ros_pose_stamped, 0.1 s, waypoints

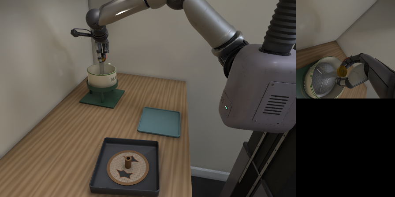R 586 -308 1063, 0 1 -100, 10 -100 -1, 37, tips 12 14 104, 19 64 106, 5 64 105, -8 34 54. Base. Camera 329 474 1359, 4 -85 -52, -99 -9 7
pose: {position: {x: 0.5862, y: -0.3079, z: 1.0634}, orientation: {x: -0.999, y: -0.049, z: 0.002, w: 0.003}}
gripper: {position: 0.0373}
thumb: {thumb_x: 0.0118, thumb_y: 0.0141, thumb_z: 0.1045}
index: {index_x: 0.0195, index_y: 0.0642, index_z: 0.1056}
middle: {middle_x: 0.0052, middle_y: 0.0639, middle_z: 0.1047}
ring: {ring_x: -0.0082, ring_y: 0.0338, ring_z: 0.0542}
base: {forward: 0.0000, left: 0.0000, turn_left: 0.000}

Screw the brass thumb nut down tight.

pose: {position: {x: 0.5867, y: -0.3065, z: 1.0941}, orientation: {x: -0.999, y: -0.046, z: 0.001, w: 0.003}}
thumb: {thumb_x: 0.0119, thumb_y: 0.0144, thumb_z: 0.1048}
index: {index_x: 0.0194, index_y: 0.0641, index_z: 0.1057}
middle: {middle_x: 0.0052, middle_y: 0.0640, middle_z: 0.1047}
ring: {ring_x: -0.0082, ring_y: 0.0340, ring_z: 0.0550}
base: {forward: -0.0003, left: 0.0000, turn_left: 0.000}
